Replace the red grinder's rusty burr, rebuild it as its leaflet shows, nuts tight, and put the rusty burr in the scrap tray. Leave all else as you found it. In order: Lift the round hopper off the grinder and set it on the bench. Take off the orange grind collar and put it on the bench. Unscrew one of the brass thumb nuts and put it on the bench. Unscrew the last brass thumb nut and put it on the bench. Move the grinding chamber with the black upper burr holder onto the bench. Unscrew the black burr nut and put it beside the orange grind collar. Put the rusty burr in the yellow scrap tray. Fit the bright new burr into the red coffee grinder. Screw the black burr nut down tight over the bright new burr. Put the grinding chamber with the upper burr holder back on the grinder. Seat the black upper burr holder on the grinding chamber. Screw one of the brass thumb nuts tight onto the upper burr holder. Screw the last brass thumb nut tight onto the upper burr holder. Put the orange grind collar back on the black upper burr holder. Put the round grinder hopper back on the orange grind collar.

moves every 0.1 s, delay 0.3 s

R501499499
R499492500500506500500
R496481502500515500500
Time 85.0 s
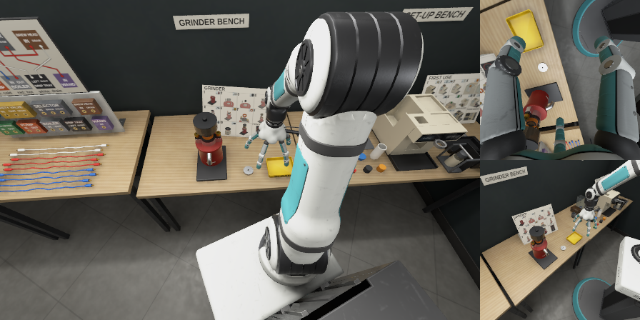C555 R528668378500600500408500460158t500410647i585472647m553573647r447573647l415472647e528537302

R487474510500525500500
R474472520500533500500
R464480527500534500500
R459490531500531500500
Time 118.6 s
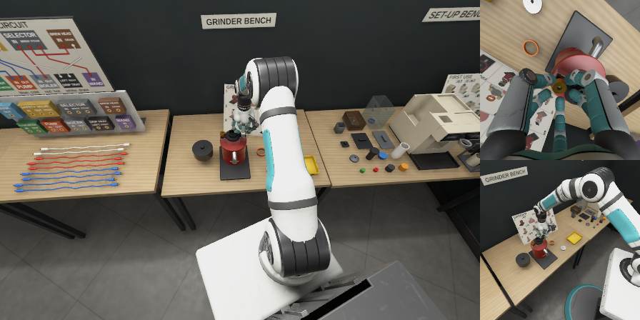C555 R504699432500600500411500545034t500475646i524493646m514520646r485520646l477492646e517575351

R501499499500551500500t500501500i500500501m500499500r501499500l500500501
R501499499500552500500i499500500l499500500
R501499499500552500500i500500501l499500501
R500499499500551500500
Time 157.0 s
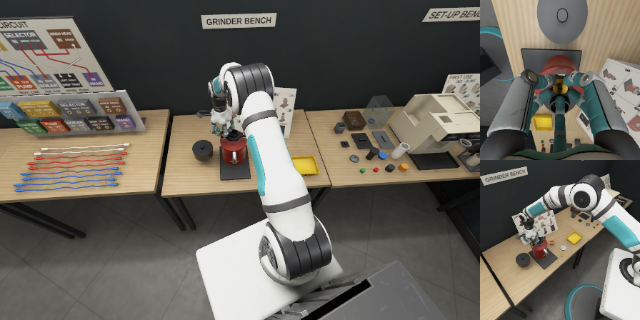C555 R477698431500600500581500559031t500476647i522493646m513519646r487519646l478493646e504578350

R501499499501551500500
R501499499500551500500
R501502499500551500500
R501505499500551500500
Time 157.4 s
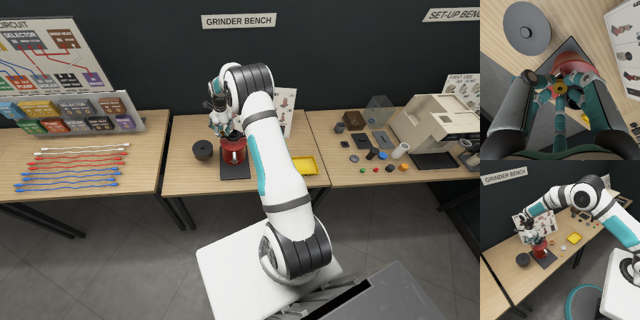C555 R477699431500600500599500485032t500476647i522493647m514519647r486520646l477493646e504578350

R501505499500538500500
R501503499500520500500t500501500i499500500m500499500r500499500
R501501499t500505500i496501500m498496500r502497500l504501500
R501500499500499500500t500506500i495502500m497496500r502496500
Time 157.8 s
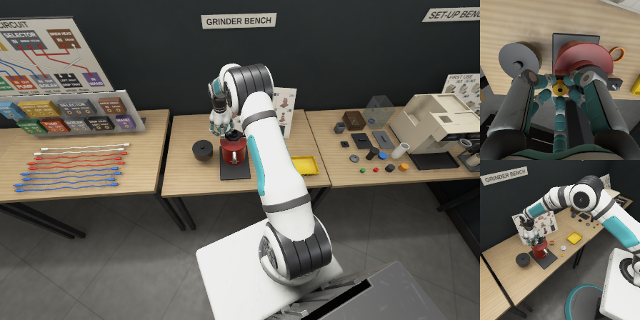C555 R477700431500600500562500422032t500476647i522493647m514519647r486520646l477493646e504579350

R501499500500494500500t500506500i495502500m497496500r503496500l505501500
R501499500500490500500t500501500i495502500m497495500r503496500l505501500
R501499499500477500500i498500499m500499499r503496500l505501500
R501499499500461500500t500505498i495501497m497495497r502497498l503501498
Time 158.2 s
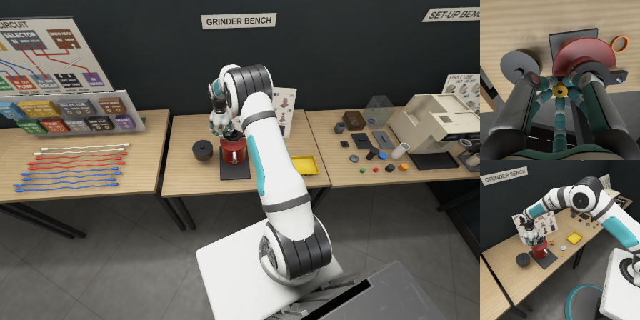C555 R477701431500600500556500417025t500480647i519494647m512516647r488517647l480494647e504580351

R501500499500451501500t500510495i490503494m494491494r506493494l508504494
R501500499500449501500t500513493i484504491m491486491r509489491l513506491
R501499499500449500500t500511495i486503493m494487493r508490493l511505494
R501498499500448500500t500511494i485503492m493486492r508490493l512506493
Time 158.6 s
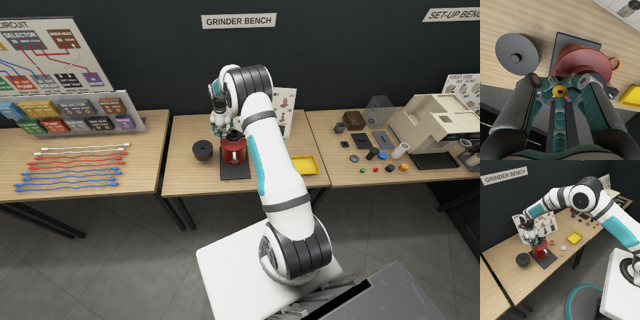C555 R477701431500600500586500448021t500481647i518495647m510516647r489515647l483494647e503580351

R501498499500448500500i484503491m493485491r508489492
R501498499500449501500
R501498499500449501500
R501498499500448500500
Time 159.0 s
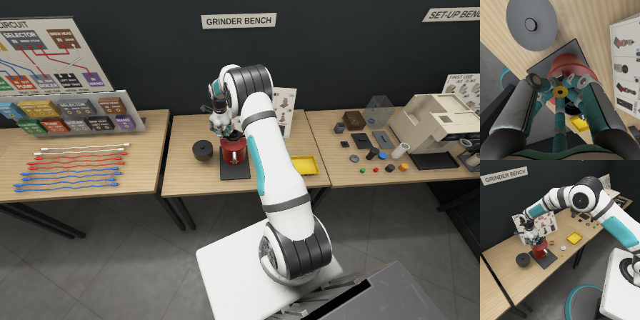C555 R477701430500600500597500523020t500482647i517495646m510516646r490514646l483494646e504580351

R501498499500448500500
R500498499500449500500
R501498499500449500500
R501498499500448500500
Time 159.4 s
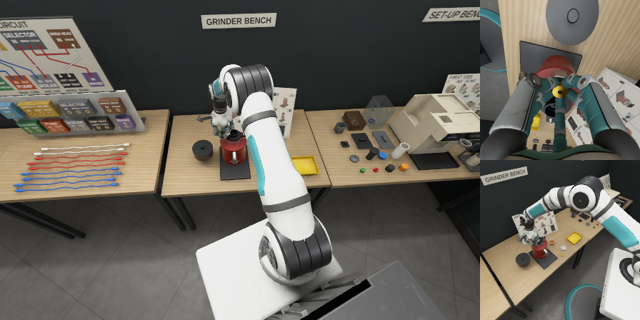C555 R477701430500600500553500585020t500482646i517495646m510516646r490514646l483494646e504580351

R500498499500448500500
R500498499500448500500
R501498499500449500500
R501498499500449500500
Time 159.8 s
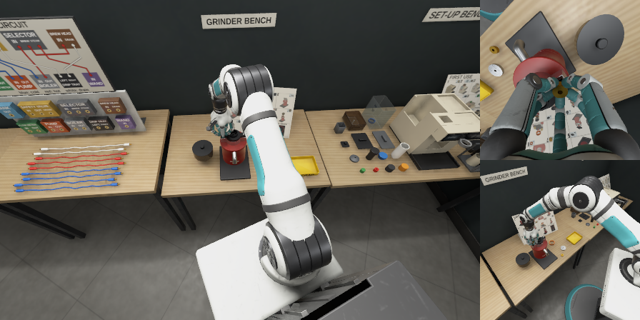C555 R477701430500600500479500598020t500482646i517495646m510516646r490514646l483494646e504580351

R501498499500448500500m494485492r509489493l512507493
R500498499500448500500
R500498499500449500500
R501498499500449500500
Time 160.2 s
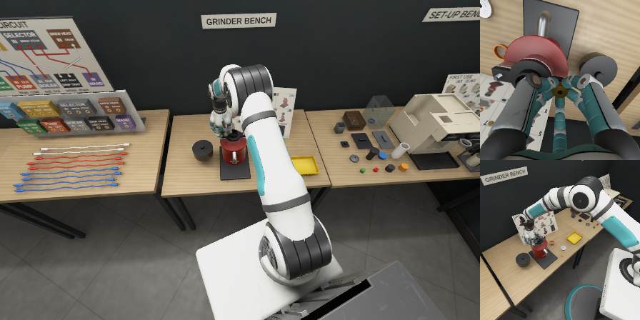C555 R477701430500600500416500555020t500482646i517495646m510516646r490514646l483494646e504580351

R501498499500448500500
R501498499500448500500
R501498499500449500500
R501498498500459500500
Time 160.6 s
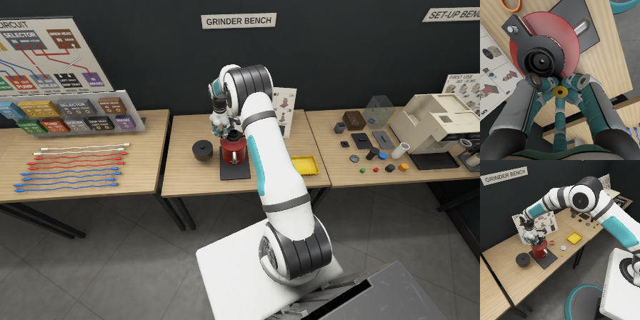C555 R477701431500600500402500480020t500482646i517495646m510515646r490514646l483495646e504580351

R501498499500478500500
hold
hold
hold
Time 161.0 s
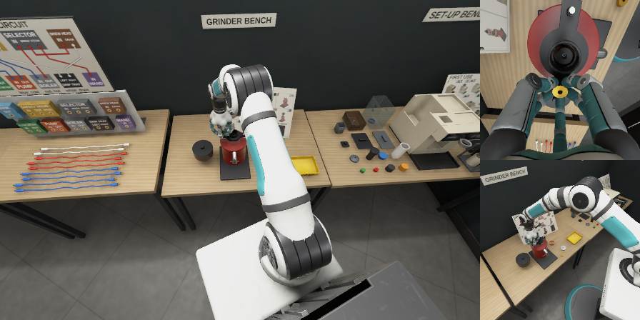C555 R477701430501600500434500425020t500482647i517495646m510515646r490514646l483494646e504580351

hold
Rm494484491r508489493
hold
hold
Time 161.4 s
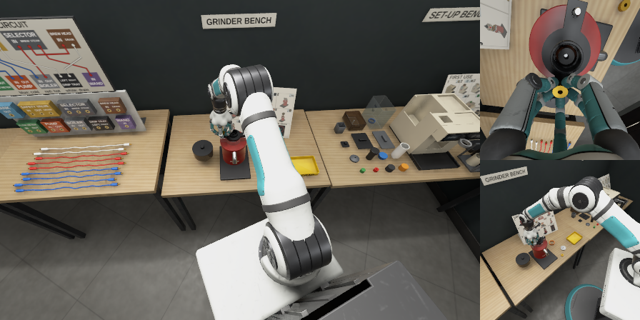C555 R477701431501600500436500423020t500482647i517495646m510515646r490514646l483495646e503580351

R501497499500499501500t500506497i491502496m496491496r504494496l507504496
R501497499500498501500t500501500i499500500m499499500r500499500l501500500
R501495499500503500500t500499500i501500500m500501500r500501500l499500500
R501493499500512500500r500501500
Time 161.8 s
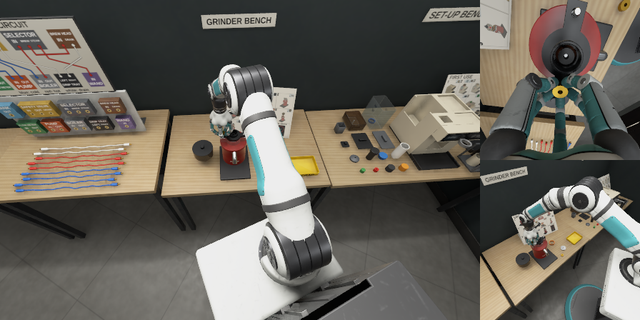C555 R477701431501600500436500423020t500482647i517495646m511515646r490514646l483495646e504580351

R501493499501528500500t500500499i500500499m501500499l500500499
R501495499500543500500t500500499i501500499m501501499r499500499l499500499
R501497499500550500500t500496499i504499499m503503499r497503499l496499499
R501498499500552500500t500494500i506498500m503504500r496504500l494498501
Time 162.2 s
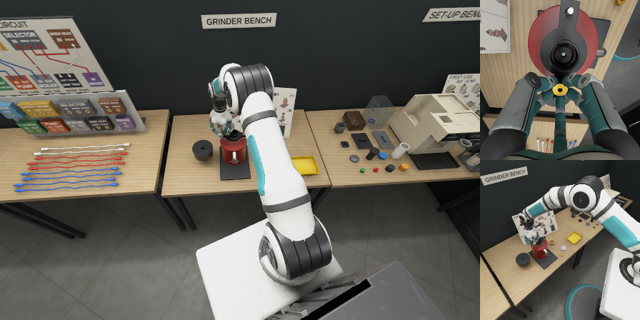C555 R477699431500600500427500432024t500480647i519494647m511517647r489516647l482494646e504579350

R501499499500552500500i504498500
R501499499500551500500
R501499500500551500500
R501499500500551500500
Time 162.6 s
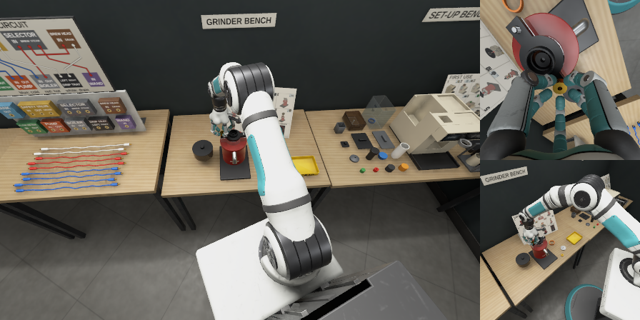C555 R477698431500600500400500500032t500476646i523493646m514519646r487519646l478493646e504578350

R501499499500551500500
R501499499500551500500
R501499499500552500500
R501499499500552500500t500501500m500499500r500499500l501500500
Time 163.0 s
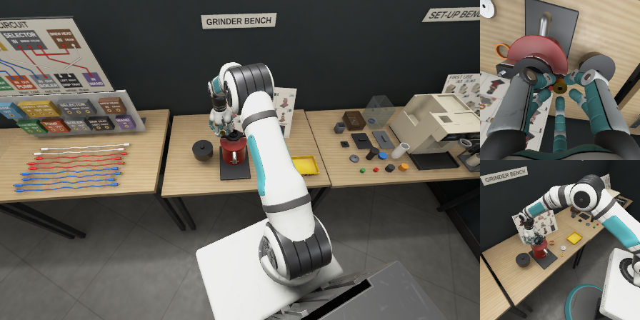C555 R477698431500600500428500570035t500474647i524492646m515520646r485520646l476492646e504579350

R501499499500551500500t500504498i495502498m497495498r503495498l506502498
R501499500501551500500t500501500i499500500m500499500r500499500l501500500
R501499500501551500500t500503499i497501499m498497498r502497498l504501498
R501499499500551501500t500499501i502499501m501502501r499502501l498499501
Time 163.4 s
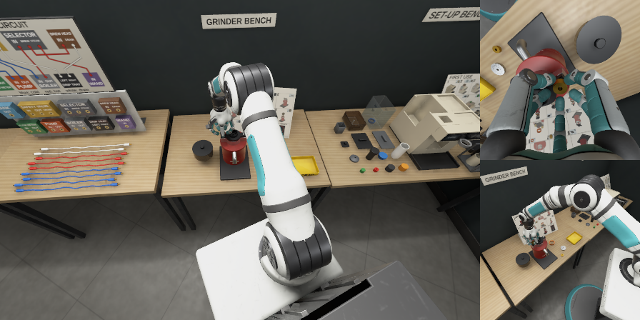C555 R477698430500600499498501600034t500475646i524492646m515520646r485520646l477492646e504579350

R501499499500551501500
R501499499500552500500
R501499499500552500500
R501499499500551500500
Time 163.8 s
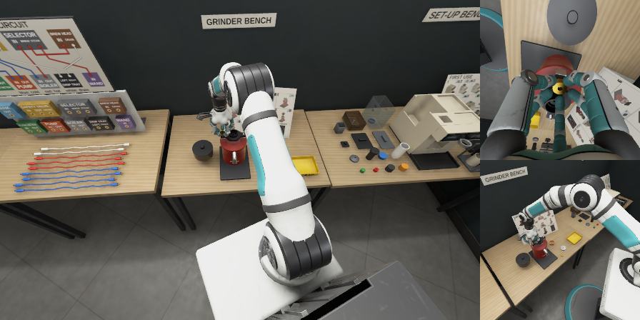C555 R477698431500600500568500573030t500477646i522493646m513518646r487518646l479493646e504578350

R501499499500551500500
R501499499500551500500
R501499499500551500500
R501503499500551500500
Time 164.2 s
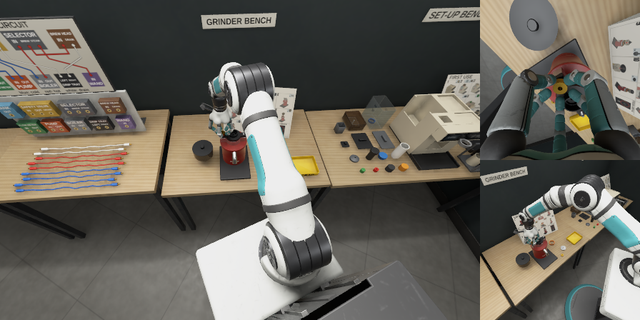C555 R477698431500600500600500504032t500476647i523492646m514519646r486519646l477492647e504578350

R501507500500551500500
R501507500500538500500
R501505499500520500500t500501500
R501503499t500504500i497501500m498497500r502497500l504502500
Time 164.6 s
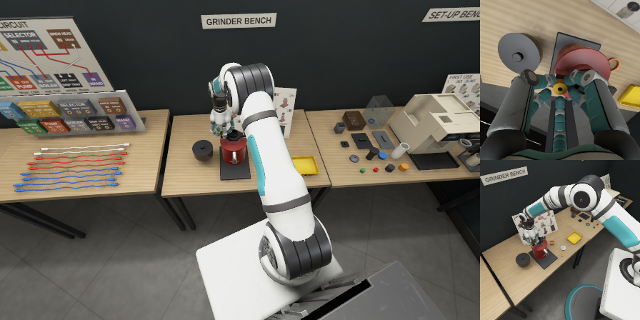C555 R477699431500600500575500433032t500476647i523492646m514519646r486519646l477492647e504579350

R501501499501499500500t500505500i494502500m498496500r503496500
R501499499501494500500t500505500i492503500m498496500l505502500
R501498499500490500500t500505500i496502500m498496500r503496500l505502500
R501499499500477500500t500500499i501500500m497496500r503496500l505501500
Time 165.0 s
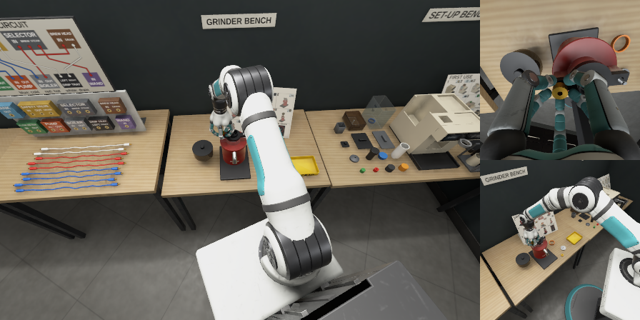C555 R477702431500600500554500416029t500478647i522493646m513518646r487518647l479493647e504580351

R501499499500461500500t500502499i497501499m499499500r502498499l503501499
R501499499500451500500t500507496i490502495m498494496r505494495l507503495
R501500500500448500500t500511495i484504492m497488493r508490493l512506492
R501500500500448501500t500512494i482504490m498485492r508489492l514507491
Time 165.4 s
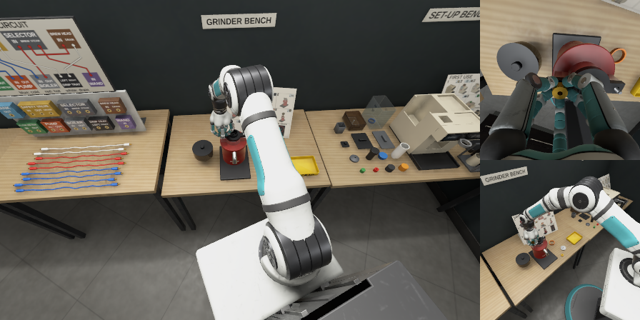C555 R477702431500600500574500433022t500480647i519494647m509516647r488515648l483494648e504580351

R501500500500448501500i483503491l513507492
R501499500500448500500t500510495m497484492
R501499500500449500500i484503492
R501499500500449500500m498484492
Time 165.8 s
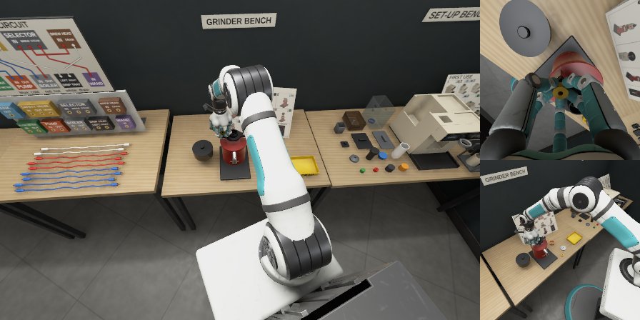C555 R477702430500600500600500504019t500482646i518495646m508516646r490514646l484494646e503580351

R501499500500448500500
R500499500500448501500i483502491m499483492r508492494l512508492
R500499500499448501500
R500499500500448500500
